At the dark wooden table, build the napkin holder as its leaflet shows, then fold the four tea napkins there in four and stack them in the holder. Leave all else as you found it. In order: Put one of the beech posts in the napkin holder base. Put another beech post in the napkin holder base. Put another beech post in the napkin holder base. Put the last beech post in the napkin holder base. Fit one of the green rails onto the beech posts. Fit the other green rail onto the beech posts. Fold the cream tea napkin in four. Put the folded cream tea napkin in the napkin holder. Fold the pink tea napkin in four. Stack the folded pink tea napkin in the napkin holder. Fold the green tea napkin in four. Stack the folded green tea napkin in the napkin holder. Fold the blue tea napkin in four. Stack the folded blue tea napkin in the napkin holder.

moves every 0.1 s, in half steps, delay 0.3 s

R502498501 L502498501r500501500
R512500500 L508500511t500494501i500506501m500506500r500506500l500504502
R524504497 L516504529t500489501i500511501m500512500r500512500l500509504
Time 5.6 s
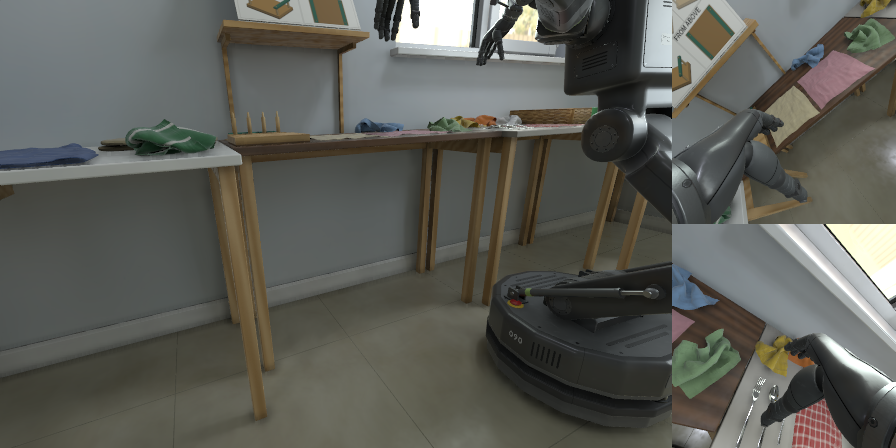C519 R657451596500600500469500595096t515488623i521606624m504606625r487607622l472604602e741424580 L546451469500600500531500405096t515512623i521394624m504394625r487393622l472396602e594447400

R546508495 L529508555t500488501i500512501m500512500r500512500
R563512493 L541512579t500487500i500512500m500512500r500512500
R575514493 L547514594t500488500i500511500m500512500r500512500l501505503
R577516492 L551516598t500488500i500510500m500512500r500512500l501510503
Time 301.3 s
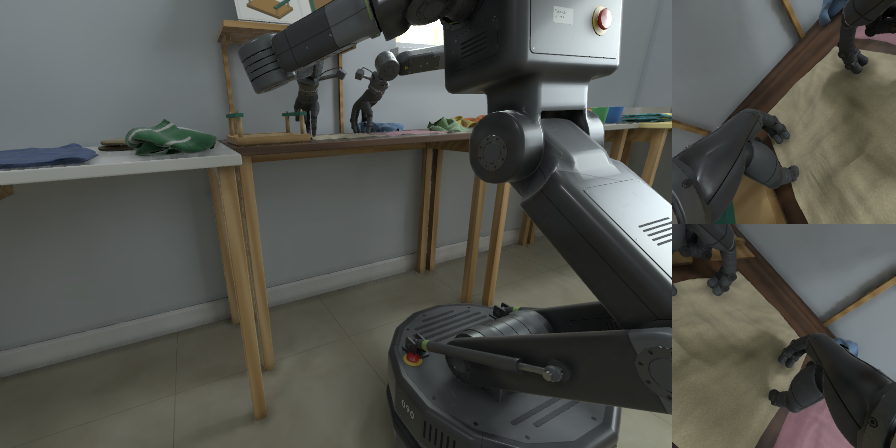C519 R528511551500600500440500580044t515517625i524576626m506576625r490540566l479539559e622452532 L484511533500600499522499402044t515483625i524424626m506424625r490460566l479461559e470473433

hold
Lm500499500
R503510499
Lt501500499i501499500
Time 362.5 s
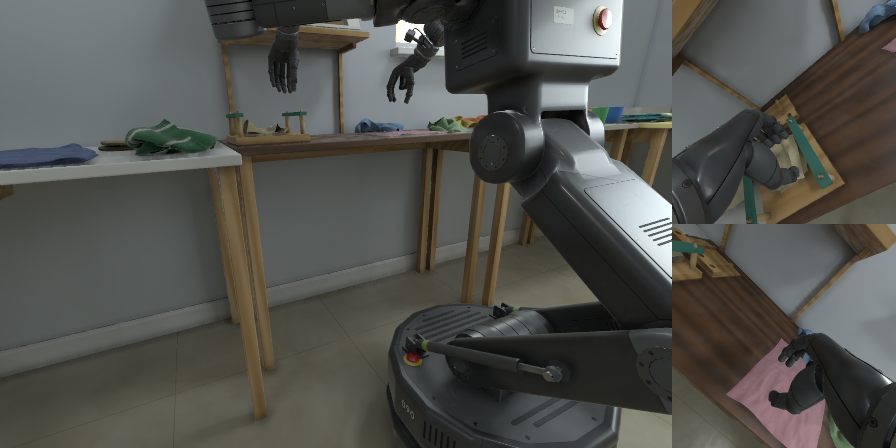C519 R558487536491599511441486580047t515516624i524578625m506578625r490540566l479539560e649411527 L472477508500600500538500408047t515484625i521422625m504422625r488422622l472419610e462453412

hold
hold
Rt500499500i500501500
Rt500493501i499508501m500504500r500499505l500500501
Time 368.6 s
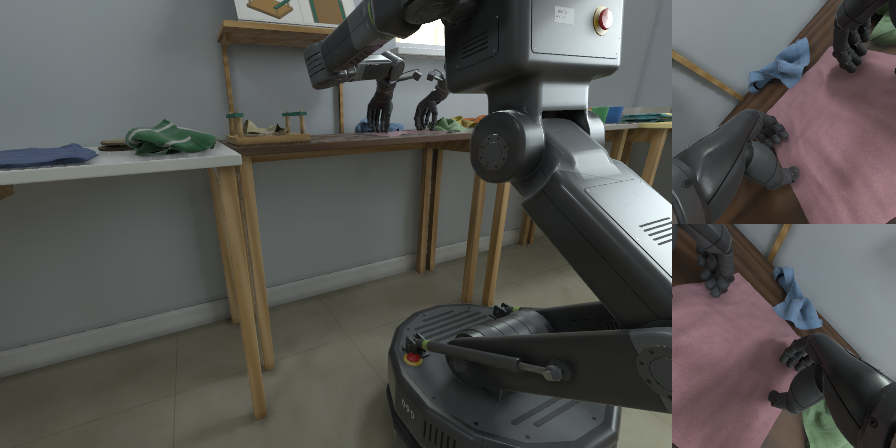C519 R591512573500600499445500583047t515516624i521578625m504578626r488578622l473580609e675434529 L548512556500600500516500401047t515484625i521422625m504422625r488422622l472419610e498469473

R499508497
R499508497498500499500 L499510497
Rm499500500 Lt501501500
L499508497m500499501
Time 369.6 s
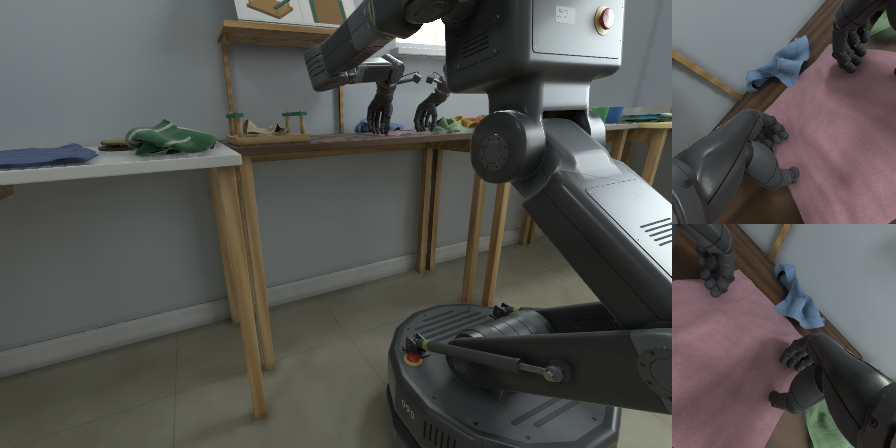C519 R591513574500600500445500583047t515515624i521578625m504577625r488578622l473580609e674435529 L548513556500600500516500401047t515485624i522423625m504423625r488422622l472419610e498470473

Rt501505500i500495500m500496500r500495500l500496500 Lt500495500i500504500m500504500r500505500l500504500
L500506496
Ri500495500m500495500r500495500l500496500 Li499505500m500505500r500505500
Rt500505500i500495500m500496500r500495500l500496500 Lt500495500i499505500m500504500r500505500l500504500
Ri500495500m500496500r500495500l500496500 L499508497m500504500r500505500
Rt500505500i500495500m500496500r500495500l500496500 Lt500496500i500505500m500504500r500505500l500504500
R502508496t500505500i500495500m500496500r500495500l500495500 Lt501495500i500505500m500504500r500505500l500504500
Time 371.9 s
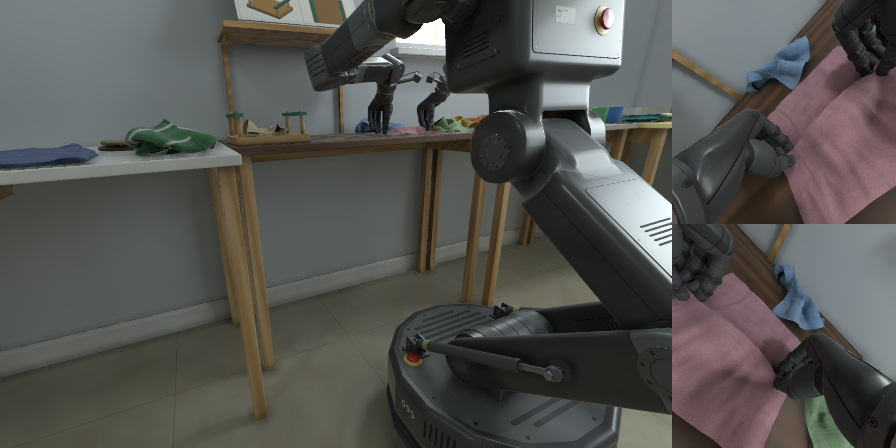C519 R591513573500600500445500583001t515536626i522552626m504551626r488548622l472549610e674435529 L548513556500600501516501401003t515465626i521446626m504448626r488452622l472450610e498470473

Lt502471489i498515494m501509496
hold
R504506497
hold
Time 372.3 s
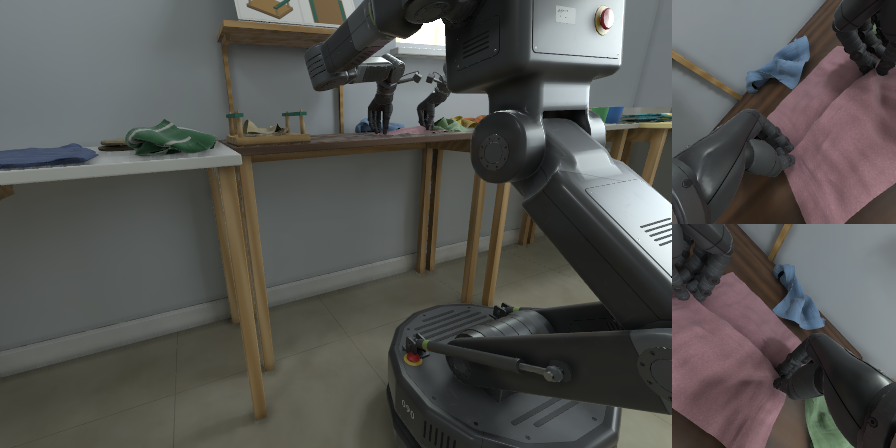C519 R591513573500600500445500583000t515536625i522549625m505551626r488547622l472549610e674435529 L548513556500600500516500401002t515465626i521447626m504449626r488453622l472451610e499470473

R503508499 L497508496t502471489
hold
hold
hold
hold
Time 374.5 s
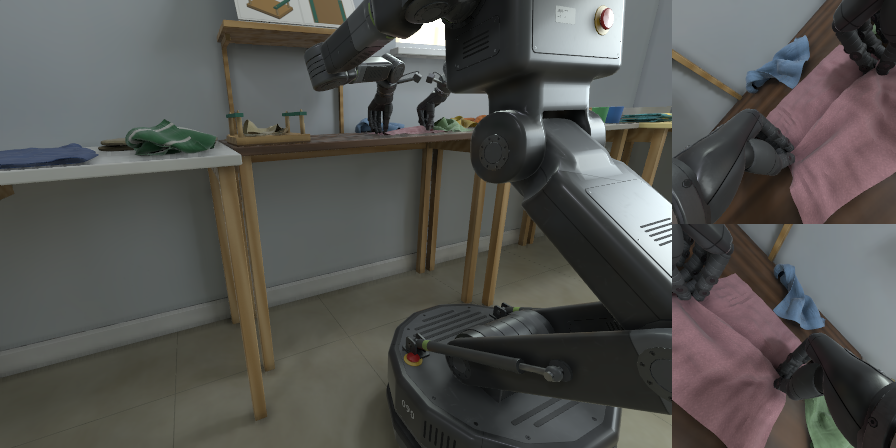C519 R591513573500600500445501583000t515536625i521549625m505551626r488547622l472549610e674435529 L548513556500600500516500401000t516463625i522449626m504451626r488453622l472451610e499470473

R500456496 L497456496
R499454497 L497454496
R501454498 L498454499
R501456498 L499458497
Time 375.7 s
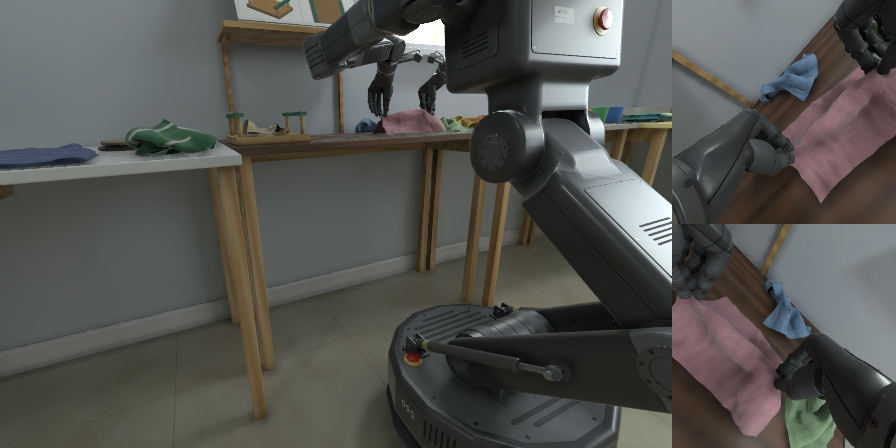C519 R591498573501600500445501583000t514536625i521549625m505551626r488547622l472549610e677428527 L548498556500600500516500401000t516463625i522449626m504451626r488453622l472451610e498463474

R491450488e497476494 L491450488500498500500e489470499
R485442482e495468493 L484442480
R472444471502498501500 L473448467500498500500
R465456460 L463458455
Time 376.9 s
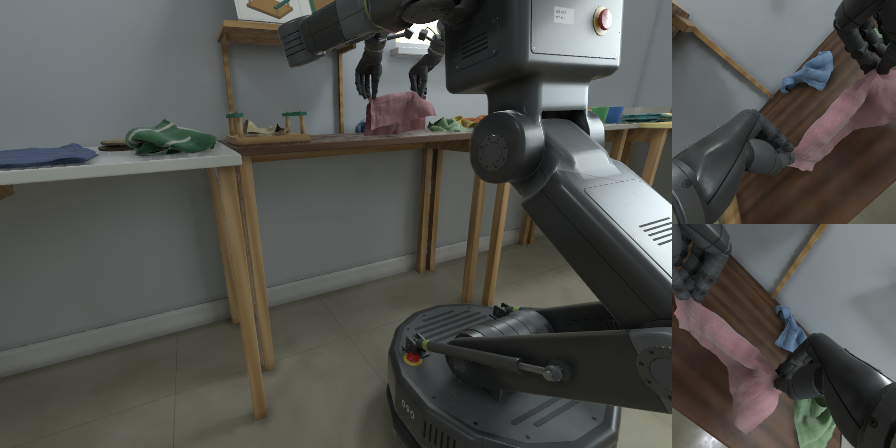C519 R578483559500600500443500582000t514536625i521549625m505551626r488547622l472549610e669419526 L535483541500600501519501402000t516463625i522449626m504451626r488453622l472451610e484457463

R451494444500498500500e451482503 L452494442
R453496445 L453496445
R453498445 L454498443
R453500445499498502500 L454500443
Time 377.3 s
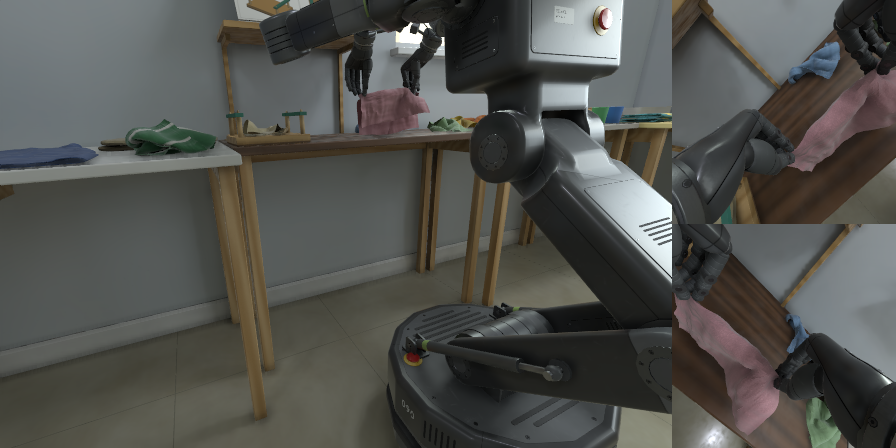C519 R569481549500600500443500582000t514536625i521549625m505551626r488547622l472549610e661415527 L526481530500600500520500402000t516463625i522449626m504451626r488453622l472451610e476457453

R454500446 L454502443499498502500e468496430
R454502446 L454502443
R454500446 L453500445
R456502447500498500500 L454500446
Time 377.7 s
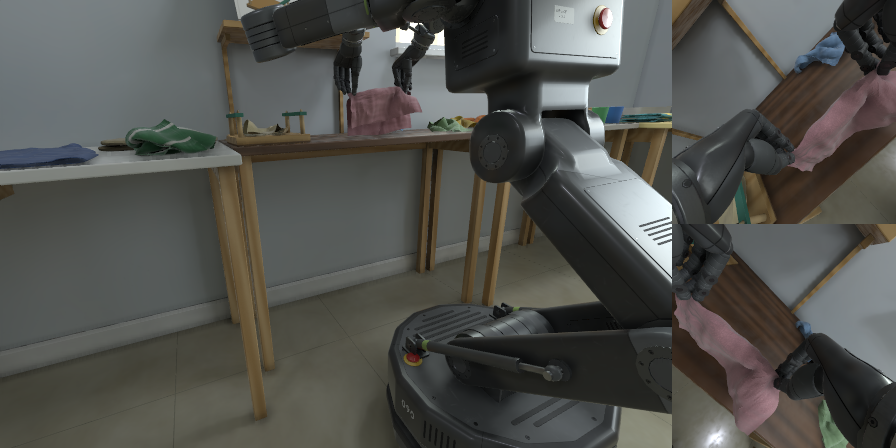C519 R559481539500600500442500581000t514536625i521549625m505551626r488547622l472549610e651412527 L517481520501600500520500402000t516463625i522449626m504451626r488453622l472451610e469457441

R463500455 L463500455
R473500467 L473500465
R487498482 L487498482500498500500
hold
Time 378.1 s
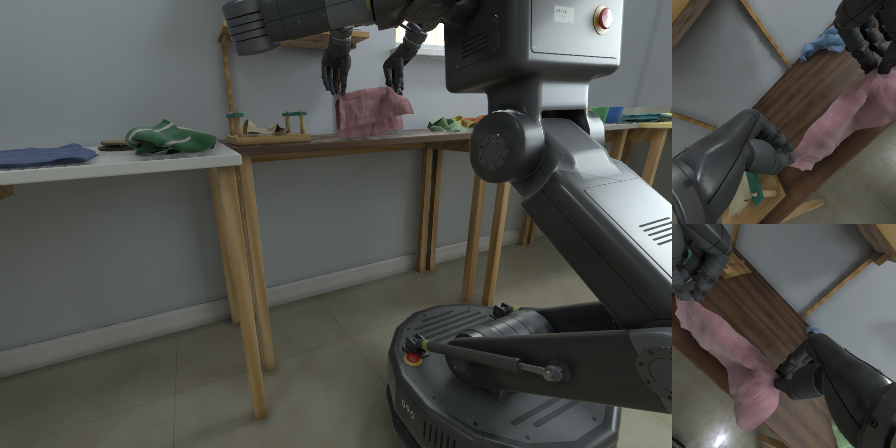C519 R550481529500600500441500581000t514536625i521549625m505551626r488547622l472549610e640410526 L508481509500600500521500402000t516463625i522449626m504451626r488453622l472451610e464456427

L503498499500500500500
L503498499
hold
hold
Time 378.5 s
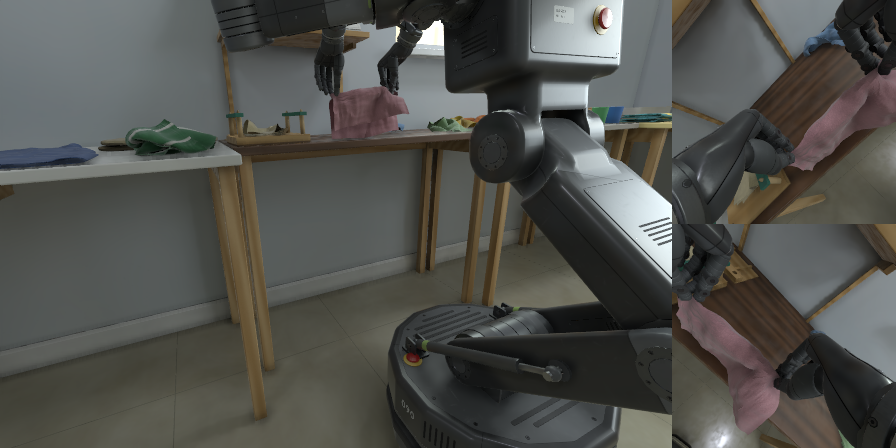C519 R546481524500600500441500581000t514536625i521549625m505551626r488547622l472549610e635410526 L504482505500600500522500402000t516463625i522449626m504451626r488453622l472451610e463456421

hold
hold
hold
hold
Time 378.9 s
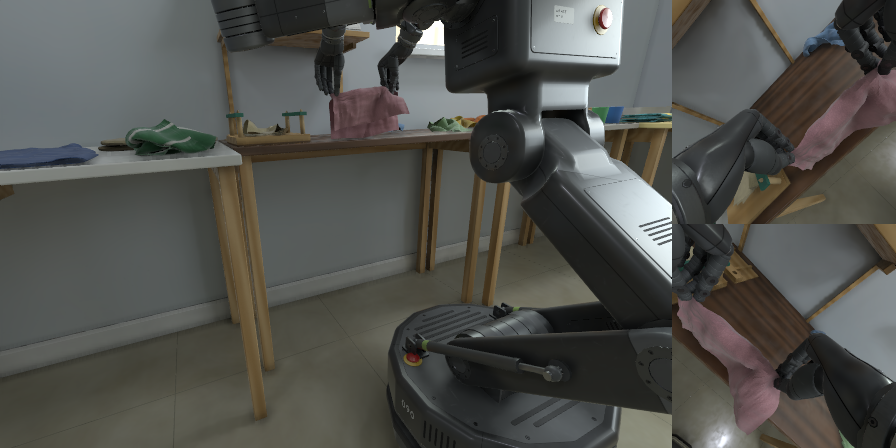C519 R546481524500600500441500581000t514536625i521549625m505551626r488547622l472549610e635410526 L504482505500600500521500402000t516463625i522449626m504451626r488453622l472451610e463456421

hold
hold
R502506501e496498498 L503504499
R504514502 L502514501
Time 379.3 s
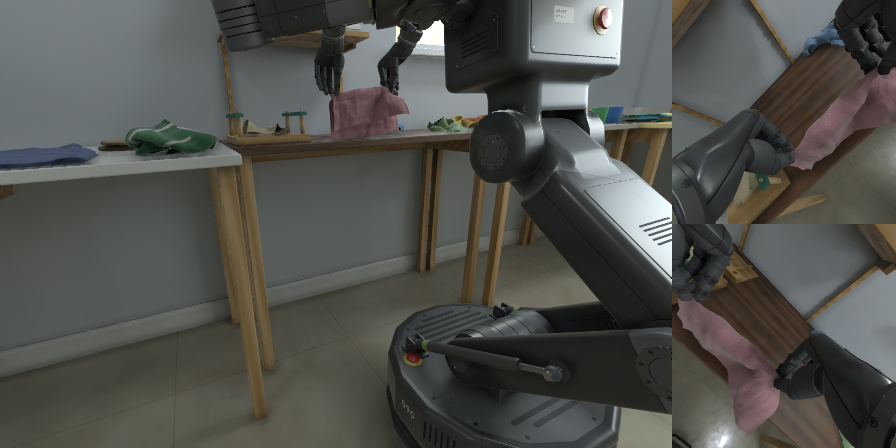C519 R546481524500600500441500581000t514536625i521549625m505551626r488547622l472549610e635410526 L504482505500600500521500402000t516463625i522449626m504451626r488453622l472451610e463456421

R502526505 L501526503
R501532507 L498532508
R496532516498500499500 L496530516
R494526524496500498500 L493524526497500501500
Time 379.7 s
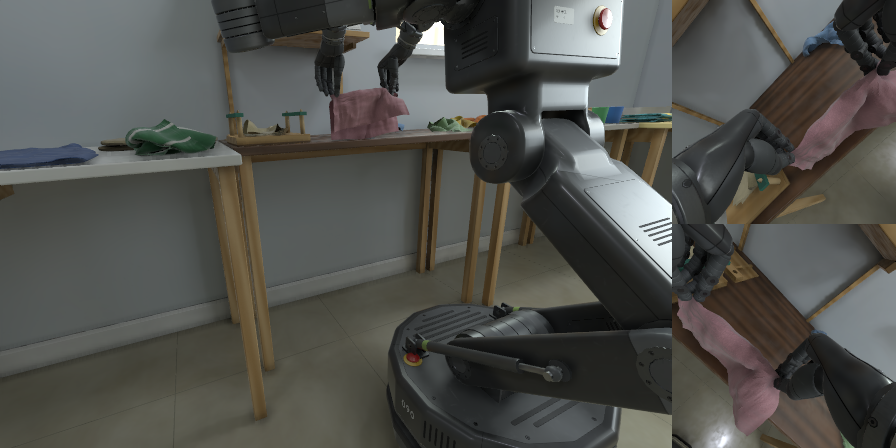C519 R546483524500600500441500581000t514536625i521549625m505551626r488547622l472549610e634410525 L504483505500600500521500402000t516463625i522449626m504451626r488453622l472451610e463456421

R489518533495498497500 L489516533494500499500
R488512534493498496500 L487510536492500498500e505498528
R486506538494500494500 L485506535492500498500
R485502535494500494500 L485502535494500499500
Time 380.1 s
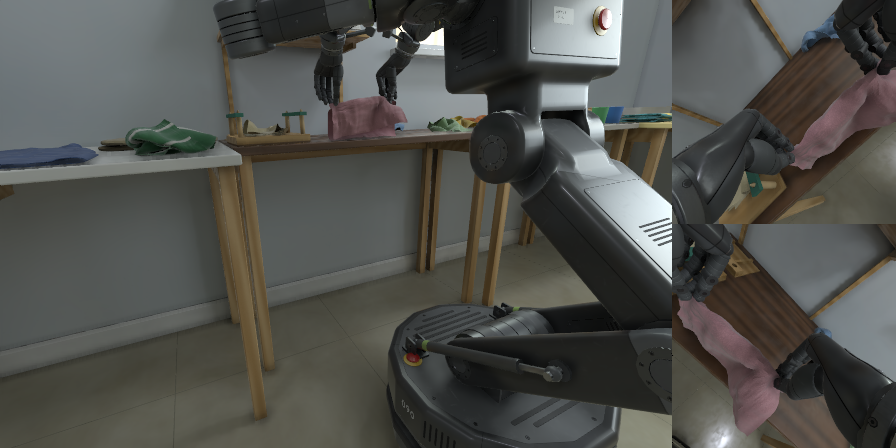C519 R545489527501600499441501581000t514536625i521549625m505551626r488547622l472549610e633414527 L503489508500600499521499402000t516463625i522449626m504451626r488453622l472451610e463459422

R485504535494500494500 L485504535494500499500
R486506538493500496500 L484504537491500500500
R486508538493500496500 L486508538491500500500
R486508538493500496500 L486510538489500499500
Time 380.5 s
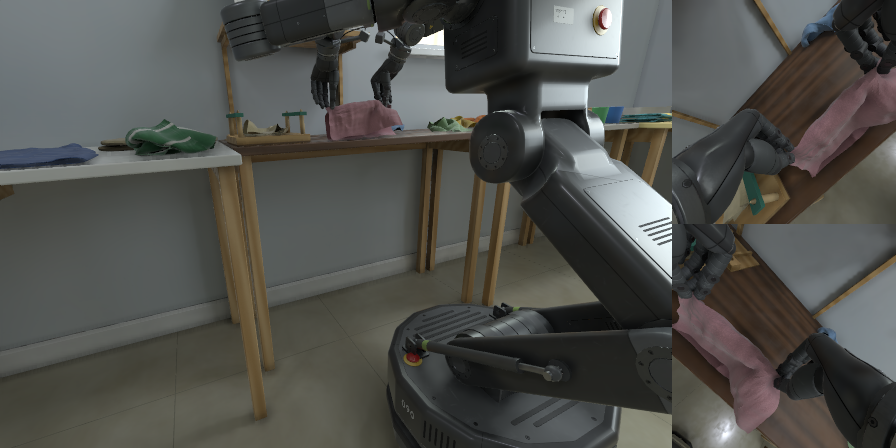C519 R542491534504600495441507580000t514536625i521549625m505551626r488547622l472549610e631417528 L500491515502600494521493403000t516463625i522449626m504451626r488453622l472451610e465459428

R485512535491500495500 L485514535489500499500
R486516534490500493500 L486514534489500499500
R486518534490500493500 L487518532489500499500
R489520533490500493500 L487518532489500499500
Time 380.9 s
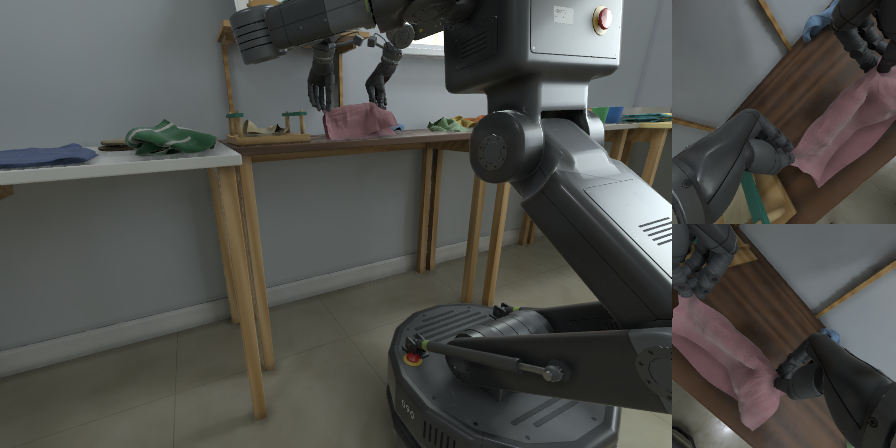C519 R539493541508599490441513580000t514536625i521549625m505551626r488547622l472549610e628421529 L497493522503599488521487403000t516462625i522448626m504451626r488453622l472451610e467459435

R489522533489500494500 L488522530488500498500
R488524530490500493500 L488522530488500498500
R489526528490500493500 L489526528488500498500
R490528526490500493500 L489526528488500498500
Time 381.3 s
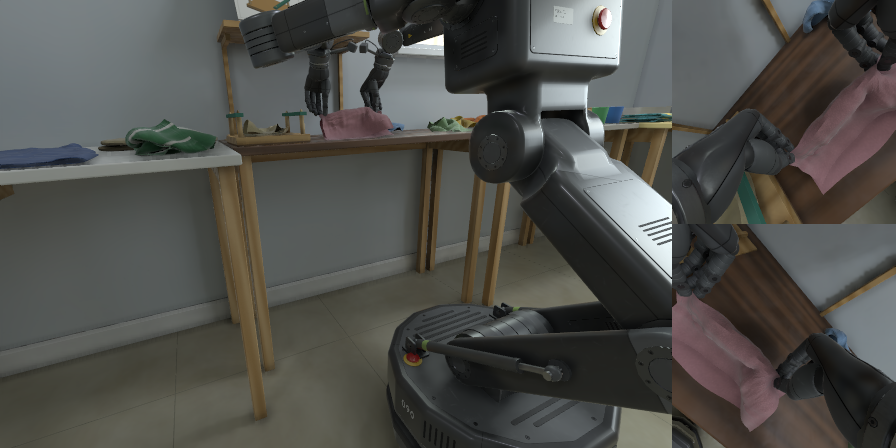C519 R536496547513598483442521579000t514536625i521549625m505551626r488547622l472549610e623426529 L494496528504598480521479404000t516462625i522448626m504451626r488453622l472451610e470460442

R490528526489500492500 L490528526488500498500
R490528526489500492500 L490528526488500498500
R490528526490500493500 L491528525488500498500
R490528526491500495500 L491528525488500498500
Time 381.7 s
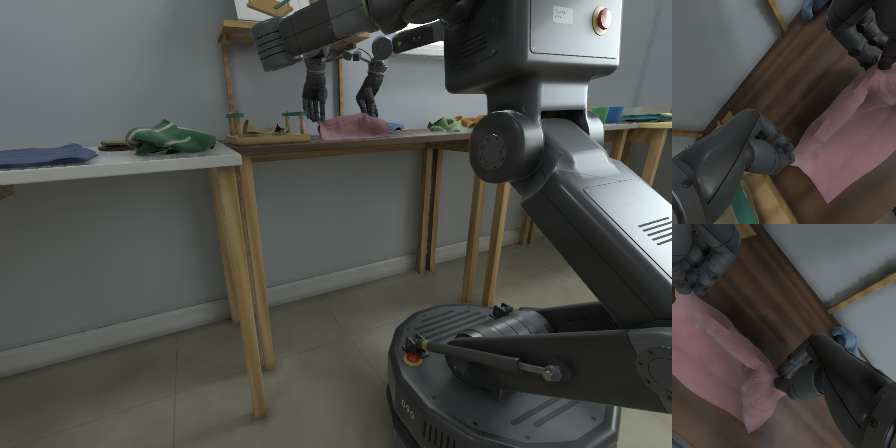C519 R534502553518596476443529577000t514536625i521549625m505551626r488547622l472549610e616433529 L492501533506596472520471407000t516462625i522448626m504451626r488453622l472451610e474461449

R492522523493500496500 L493522521489500499500i498515494
R496516516493500496500 L496516516
R501508507 L498506508497500501500
hold
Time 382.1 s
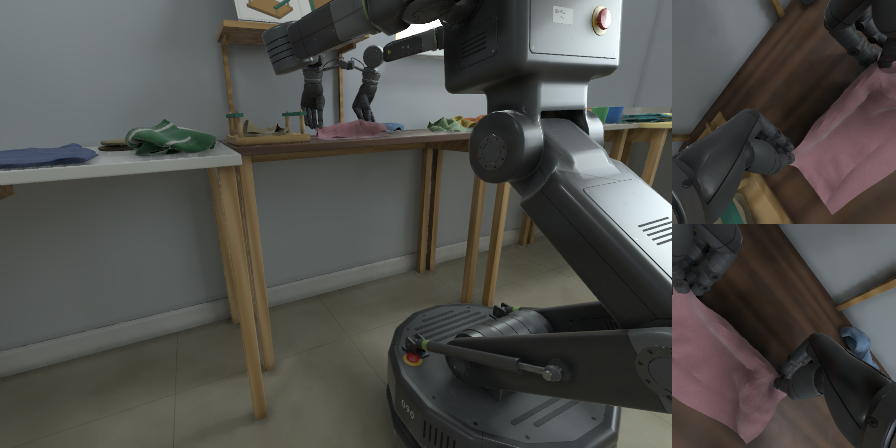C519 R531507558522593470445538574000t514536625i521549625m505551626r488547622l472549610e608440526 L490507538508593463520462409000t516462625i522448626m504450626r488453622l472451610e479462456

Lm501508496
L504498497
hold
hold
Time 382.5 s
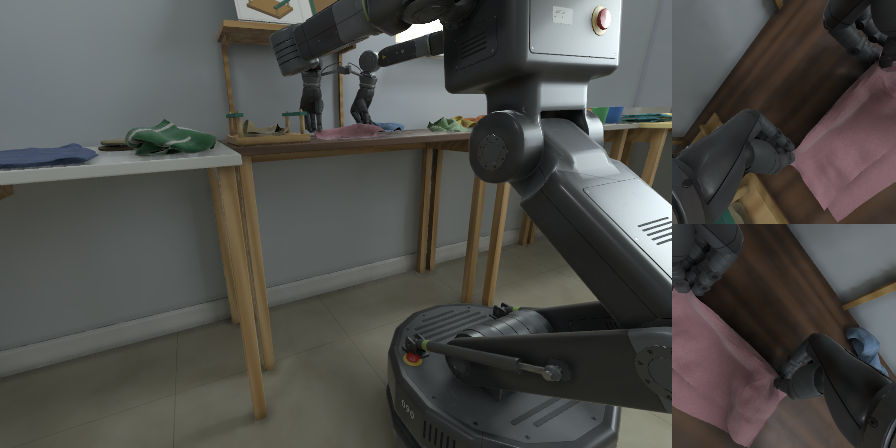C519 R531510560524591467445541573000t514536625i521549625m505551626r488547622l472549610e603444524 L488510540509591460520459411000t516462625i523448626m504450626r488453622l472451610e481462460

hold
hold
R505496498 L504496500
R507498499
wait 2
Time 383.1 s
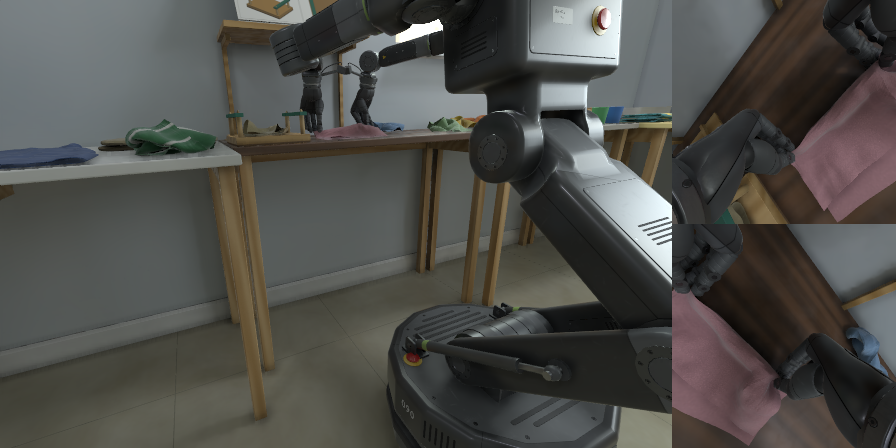C519 R531510560524591467445541573000t514536625i521549625m505551626r488547622l472549610e604444524 L489510540509591460520459411000t517462625i523448626m505450626r488453622l472451610e481462460

L501498498
hold
R504496497
R505496496504500502500 L503498495502500501500
R506496494507500504500 L505496491506500501500
R507496490509500505500 L506496485511500501500
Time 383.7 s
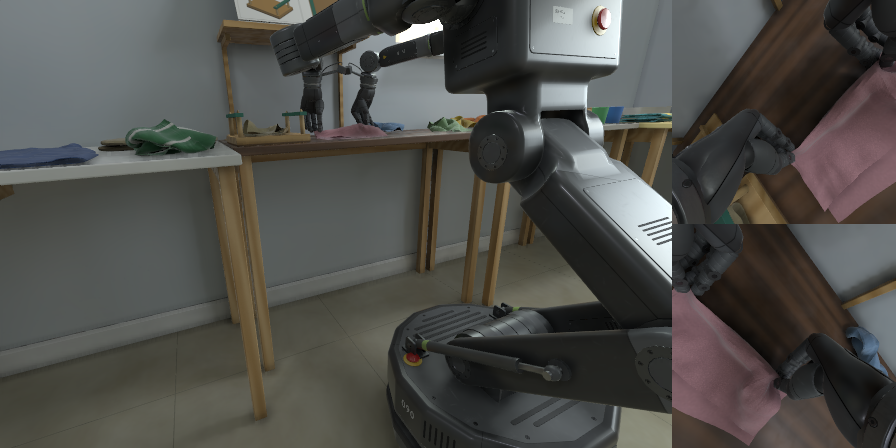C519 R531510560524591467445541573000t514536625i521549625m505551626r488547622l472549610e604444524 L489510541509591460520459411000t517462625i523448626m505450626r488453622l472451610e482462460

R507494488510500507500 L507496483512500502500
R507494488511502508500 L507496483512500502500e478502470
R507494488511500508500 L507496483512500502500
R507496488510500507500 L507496483512500502500
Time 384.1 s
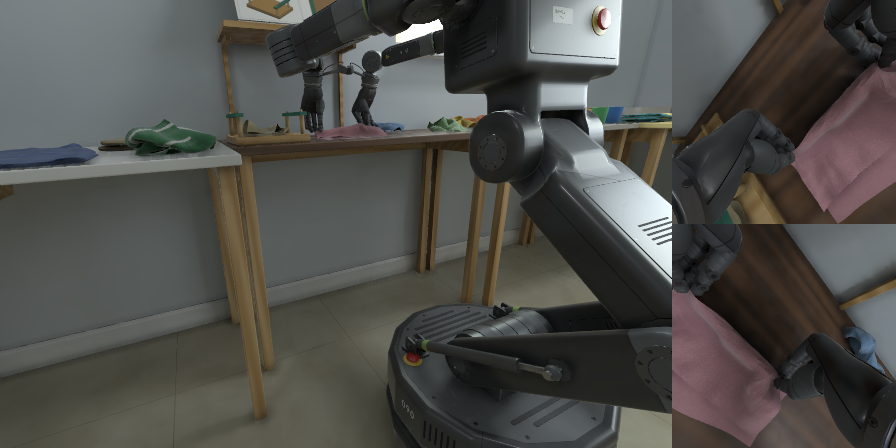C519 R532510559522593471445537575000t514536625i521549625m505551626r488547622l472549610e607442526 L489510539508593465520464409000t517462625i523448626m505450626r488453622l472451610e480463457

R506496489510500507500 L507496483511500504500
R505496491508500507500 L507496488510498503500
R506496494 L505496491506500501500
hold
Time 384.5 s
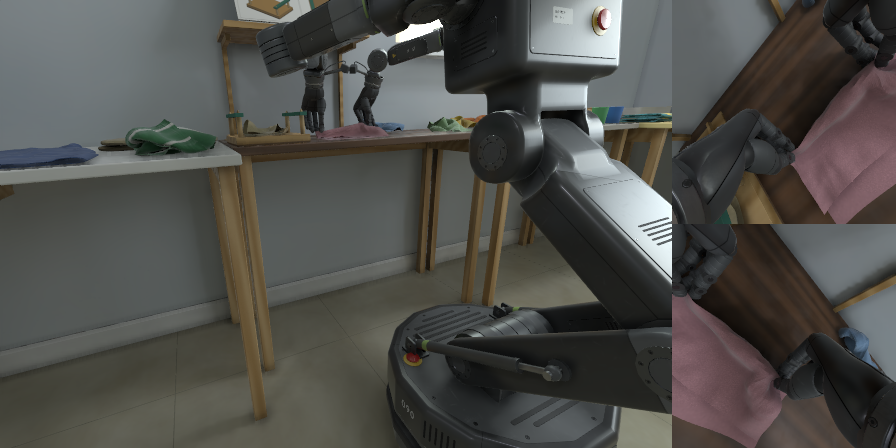C519 R532509557517596478443528577000t514536625i521549625m505551626r488547622l472549610e613439528 L490509536506596472520472406000t517462625i523448626m505450626r488453622l472451610e475463451

hold
hold
hold
R504498497505500503500t503526490i498487495 L502498496505500503500
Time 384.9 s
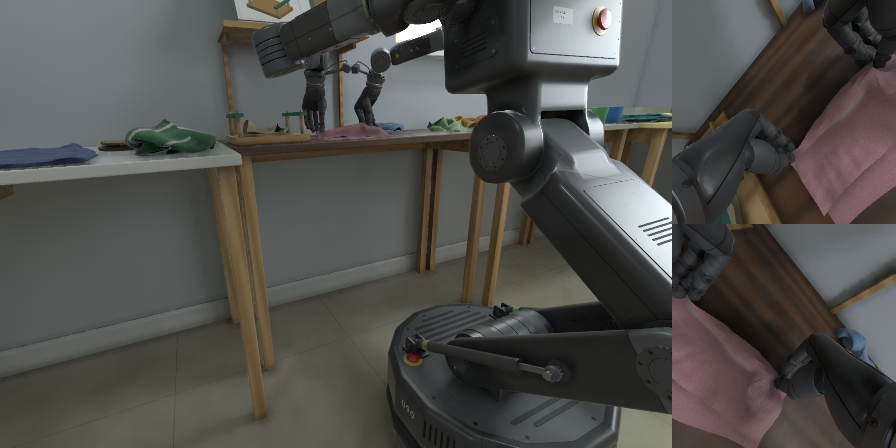C519 R532509556515597480443525578000t514536625i521549625m505551626r488547622l472549610e615437529 L491509535506597476521475405000t517462625i523448626m505450626r488453622l472451610e474464448

R504498497510500507500t502517493i499495498m499499498r499506501l498506501 L502500496510500503500t500483493i497507497m499501498r499494501l498495501
R505500498515500510500t502497498i502512501m499513500r499521502l498516501 L502502496518500505500t499504498i499489501m499487500r499481501l498486501
R505502498517500514500t502481500i502522501m499525501r499530501l500528500 L502502496522500505500t499519499i499479500m499476501r499472500l500474500
R504502497519500515500t501476501i501525500m500521500r500520500l501520499 L504502497524500506500t499524500i500476499m500474500r500478499
R504502497519500515500t500482500i500518499m500515499r501508498l502514499 L505502496525500504500m500485499r501488499
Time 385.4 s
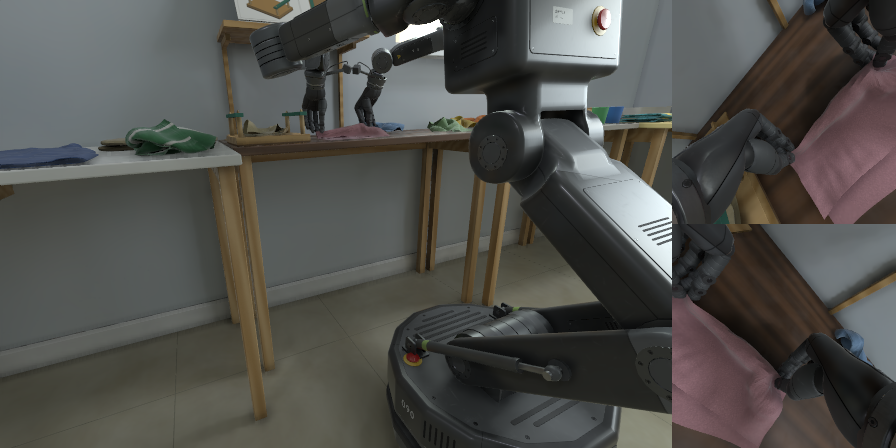C519 R532509556512598484442520579000t514538625i519552626m504552625r487551623l471552610e616436529 L491510535505598480521479404000t516462625i522447626m505449626r487449622l471448610e473464446

R504502497516500513500i501508499r501504498l501506499 L504502497520500504500t500507500m500494499r501495499l501493499
R504502497513500509500t500498500m500503500 L504502497514500503500
L503498499508500502500
R503498499504500502500
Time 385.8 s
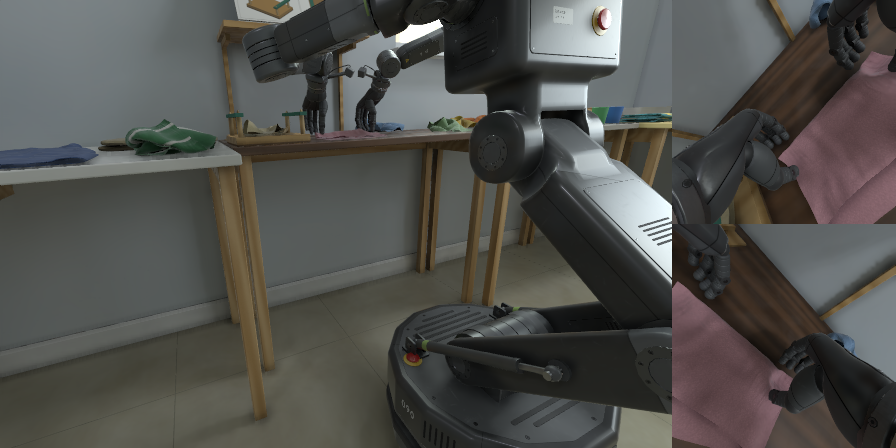C519 R532510557503600496441505581045t515516624i521577626m504576625r487575622l472578610e620434530 L491511535501600495522495402046t515484624i521423625m504423626r487423622l472424610e470467440

Rt500501500
hold
hold
hold
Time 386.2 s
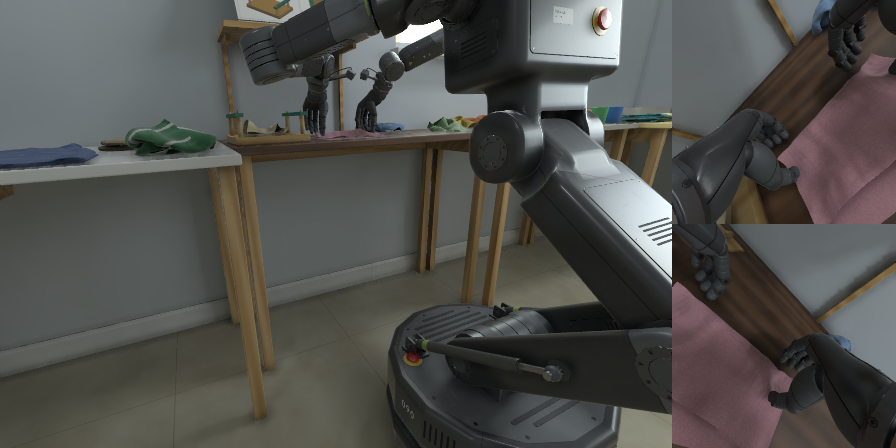C519 R532511557500600501441500581048t515515625i521578626m504578625r487578622l472580609e621434531 L491511536500600500522500402047t515484624i521422625m504422626r488422621l472420609e470468437

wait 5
L504498497
L505500496
L507502492
L507502490
L508500489
L508498489
L508498489
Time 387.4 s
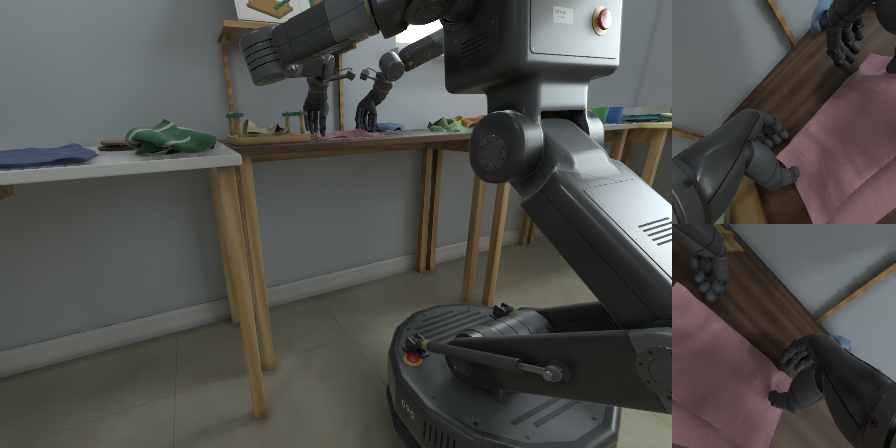C519 R532511557500600501441500581047t515516625i521578626m504578625r487578622l472580609e621434531 L491512535500600500521500402047t515484624i521422625m504422626r488422621l472420609e469469437

L511496488
L511498488
L508496489
L507498490
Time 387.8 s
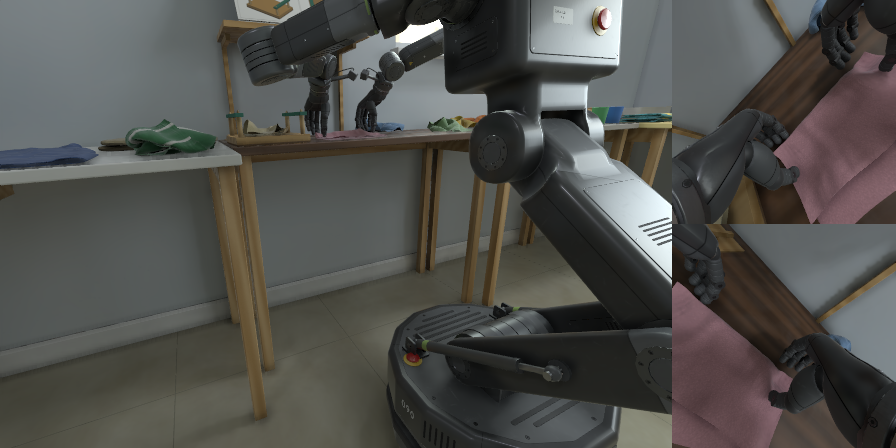C519 R532511557500600501441500581047t515516625i521578626m504578625r487578622l472580609e621434531 L493512533500600500522500402047t515484624i521422625m504422626r488422621l472420609e469469435

hold
L505498496
hold
hold
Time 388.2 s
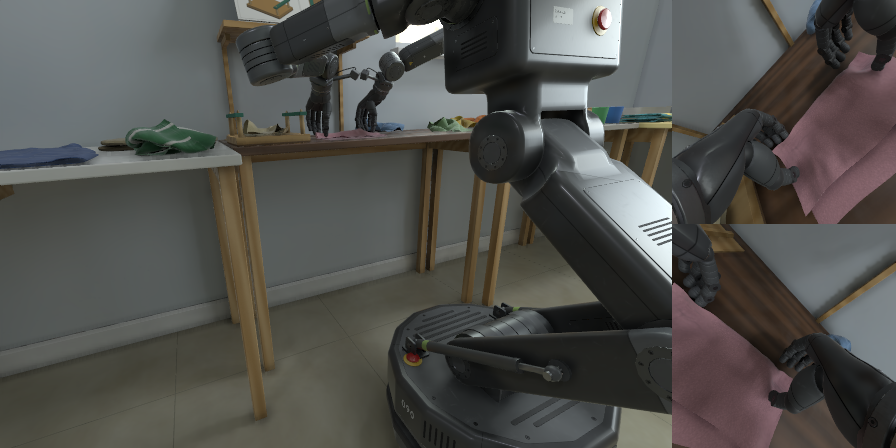C519 R532511557500600501441500581047t515516625i521578626m504578625r487578622l472580609e621434531 L494512531500600500522500402047t515484624i521422625m504422626r488422621l472420609e469469434

hold
L502496496504500500500
L503494495511500501500
L506494494519500503500
L507492495524500506500
L508492493526500507500
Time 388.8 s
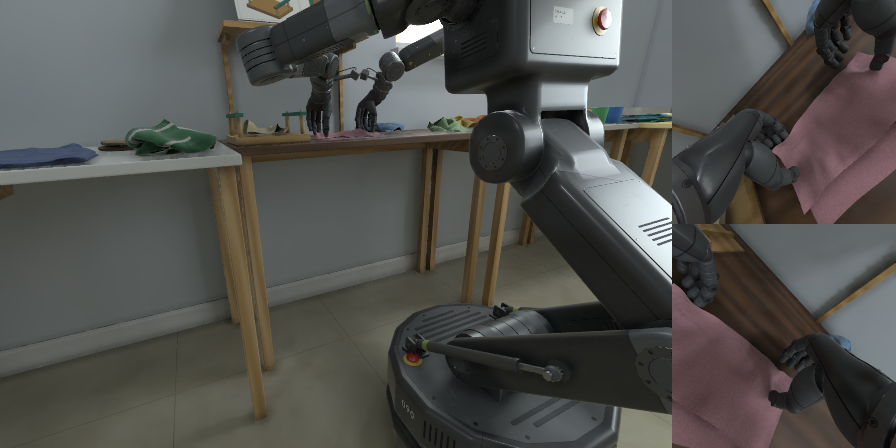C519 R532511557500600501441500581047t515516625i521578626m504578625r487578622l472580609e621434531 L494512531500600501522501402047t515484624i521422625m504422626r488422621l472420609e468469433

L507492492527500505500
L507494492527500505500e496508466
L506492494527500505500
L508492493527500505500
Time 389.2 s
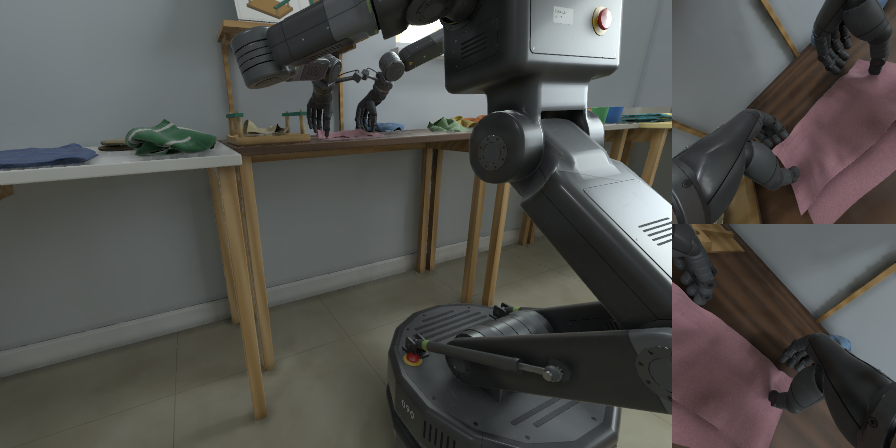C519 R532511557500600501441500581047t515516625i521578626m504578625r487578622l472580609e621434531 L495511530496599515521515403047t515484624i521422625m504422626r488422621l472420609e467471428

L509496491522500505500
L507500492516500504500
L506500494510500503500
L505500496506500501500
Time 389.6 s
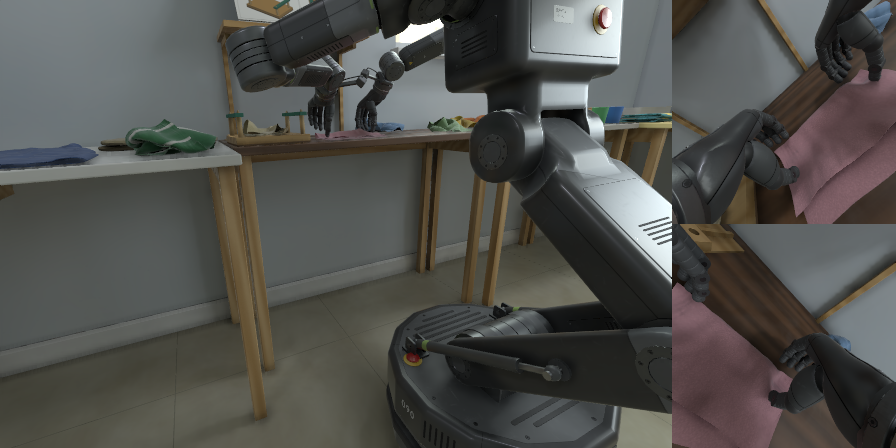C519 R532511557500600501441500581047t515516625i521578626m504578625r487578622l472580609e621433530 L495509530493595532521532408047t515484624i521422625m504422626r488422621l472420609e467473421

hold
hold
hold
hold
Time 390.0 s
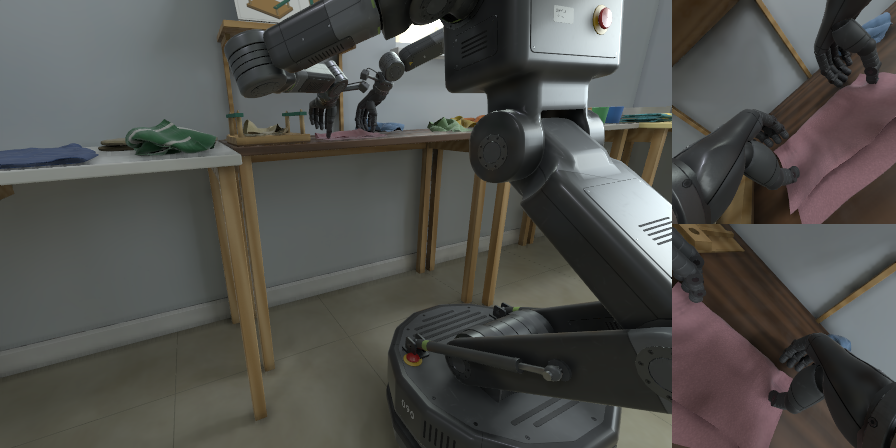C519 R532511557500600501441500581047t515516625i521578626m504578625r487578622l472580609e621433530 L496510529491592539520540411047t515484624i521422625m504422626r488422621l472420609e467475418

L504498497
L506498494
L509498491
L511498488
L511498488
L510498485
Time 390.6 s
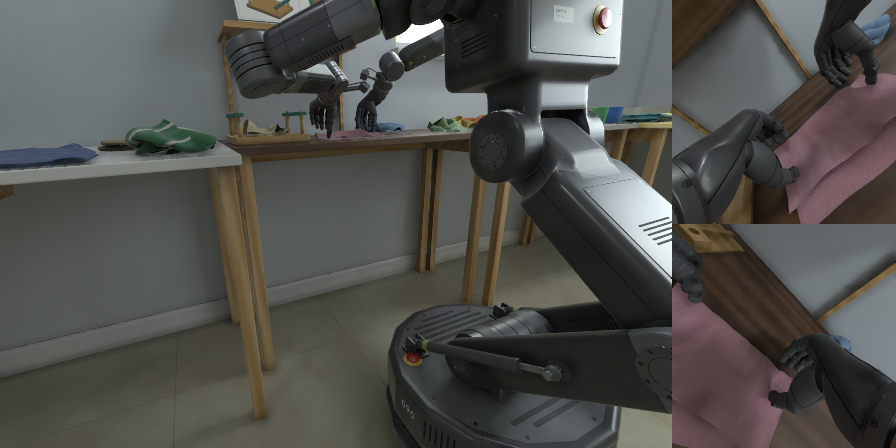C519 R532511557500600501441500581047t515516625i521578626m504578625r487578622l472580609e621433530 L496510529491591540520541411047t515484624i521422625m504422626r488422621l472420609e467475418

L509498487
L509498487
L510496490
L509496491
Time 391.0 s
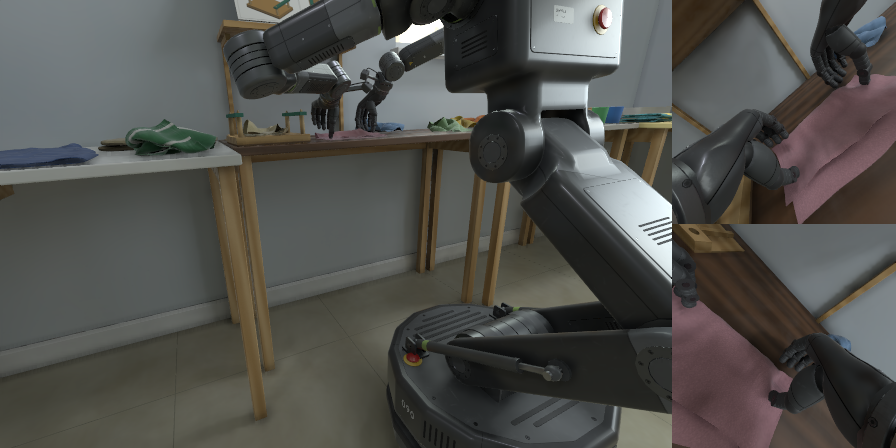C519 R532511557500600501441500581047t515516625i521578626m504578625r487578622l472580609e621433530 L498510526491591540520541411047t515484624i521422625m504422626r488422621l472420609e467476417

hold
hold
hold
L503500499
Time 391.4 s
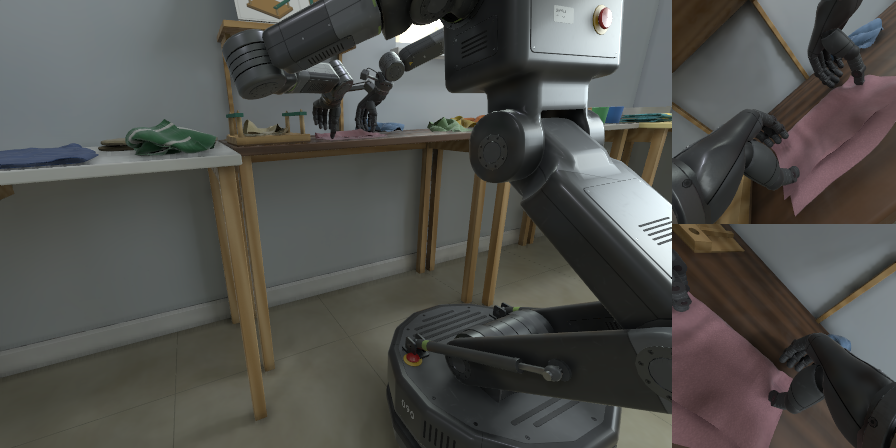C519 R532511557500600501441500581047t515516625i521578626m504578625r487578622l472580609e621433530 L499510524491591540520541411047t515484624i521422625m504422626r488422621l472420609e467476416

L503502499
L503502499
hold
Lt500501500
hold
